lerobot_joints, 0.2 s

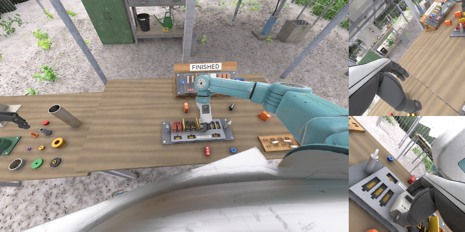R joints 57 44 -74 87 95 -99 -126, 351 -258 41, 0 1 -100, -97 23 0, 50, tips 16 11 124, 21 76 125, 4 76 125. L joints 63 99 -59 119 100 -51 -11, 388 401 263, 1 0 -100, -87 50 -1, 66, tips 15 -6 124, 21 -88 125, 4 -87 125. Torso joints 384. Base. Head -18 57. Camera 110 -21 587, 52 -17 -84, -31 -95 0
{"right_j1.pos": 57.0, "right_j2.pos": 44.2, "right_j3.pos": -74.4, "right_j4.pos": 87.0, "right_j5.pos": 94.9, "right_j6.pos": -99.0, "right_j7.pos": -125.8, "right_grip.pos": 52, "right_thumb_x.pos": 15.8, "right_thumb_y.pos": 11.4, "right_thumb_z.pos": 124.4, "right_index_x.pos": 21.3, "right_index_y.pos": 76.1, "right_index_z.pos": 125.3, "right_middle_x.pos": 3.8, "right_middle_y.pos": 76.2, "right_middle_z.pos": 125.3, "left_j1.pos": 62.7, "left_j2.pos": 98.8, "left_j3.pos": -59.2, "left_j4.pos": 119.2, "left_j5.pos": 100.5, "left_j6.pos": -50.5, "left_j7.pos": -10.9, "left_grip.pos": 69, "left_thumb_x.pos": 15.1, "left_thumb_y.pos": -6.1, "left_thumb_z.pos": 124.2, "left_index_x.pos": 21.3, "left_index_y.pos": -87.5, "left_index_z.pos": 125.0, "left_middle_x.pos": 4.2, "left_middle_y.pos": -87.3, "left_middle_z.pos": 125.0, "t1.pos": 384.1, "forward.pos": 0.0, "left.pos": 0.0, "turn_left.pos": 0.0, "pan.pos": -17.9, "tilt.pos": 56.9}

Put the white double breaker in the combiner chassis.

{"right_j1.pos": 57.0, "right_j2.pos": 44.2, "right_j3.pos": -74.3, "right_j4.pos": 86.9, "right_j5.pos": 94.9, "right_j6.pos": -99.0, "right_j7.pos": -125.8, "right_grip.pos": 55, "right_thumb_x.pos": 15.7, "right_thumb_y.pos": 10.2, "right_thumb_z.pos": 124.3, "right_index_x.pos": 21.3, "right_index_y.pos": 78.1, "right_index_z.pos": 125.3, "right_middle_x.pos": 3.7, "right_middle_y.pos": 77.4, "right_middle_z.pos": 125.2, "left_j1.pos": 62.8, "left_j2.pos": 98.8, "left_j3.pos": -59.2, "left_j4.pos": 119.2, "left_j5.pos": 100.5, "left_j6.pos": -50.6, "left_j7.pos": -10.8, "left_grip.pos": 69, "left_thumb_x.pos": 14.9, "left_thumb_y.pos": -6.2, "left_thumb_z.pos": 124.2, "left_index_x.pos": 21.3, "left_index_y.pos": -87.6, "left_index_z.pos": 125.0, "left_middle_x.pos": 4.3, "left_middle_y.pos": -87.3, "left_middle_z.pos": 125.0, "t1.pos": 384.0, "forward.pos": 0.0, "left.pos": 0.0, "turn_left.pos": 0.0, "pan.pos": -17.9, "tilt.pos": 56.9}
